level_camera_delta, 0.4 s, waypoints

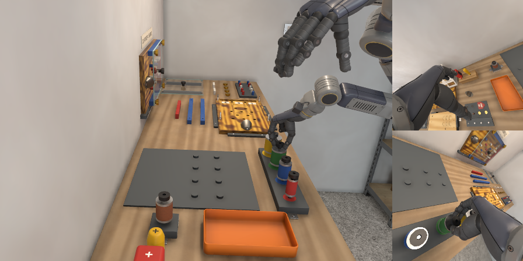R 293 469 965, -1 100 0, -68 0 73, 22, tips 15 26 125, 24 63 125, 6 64 125, -10 43 56, -22 42 51. L 195 114 525, 0 100 0, 97 0 24, 96, tips 15 12 123, 21 -106 124, 4 -106 125, -13 -107 122, -28 -104 102. Base. Camera 574, 1 41 91, 100 -4 0

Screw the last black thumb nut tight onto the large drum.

R493500507500500500510t500495499i500508500m500508500r500500501l500500500 L499500500500500500500 B500500500
